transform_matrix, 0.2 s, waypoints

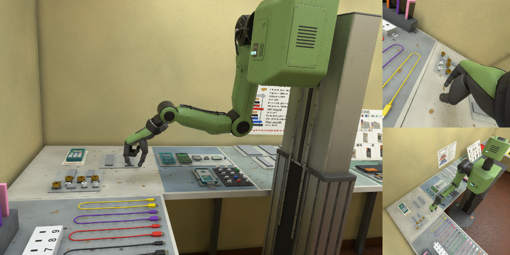R 447 -233 96, 1 0 -100, 97 -24 2, 11, tips 15 29 124, 15 65 126, 6 43 74, -10 40 66. Base. Camera 513 769 478, -25 -94 -23, -97 24 7
matrix: 0.235 0.972 0.015 0.447 0.972 -0.235 -0.003 -0.233 0.001 0.015 -1.000 0.096; gripper: 0.011; thumb: 0.015 0.029 0.124; index: 0.015 0.065 0.126; middle: 0.006 0.043 0.074; ring: -0.010 0.040 0.066
base: 0.000 0.000 0.000

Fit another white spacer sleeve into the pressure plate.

matrix: 0.234 0.972 0.019 0.503 0.972 -0.234 -0.002 -0.235 0.003 0.019 -1.000 0.086; thumb: 0.015 0.028 0.125
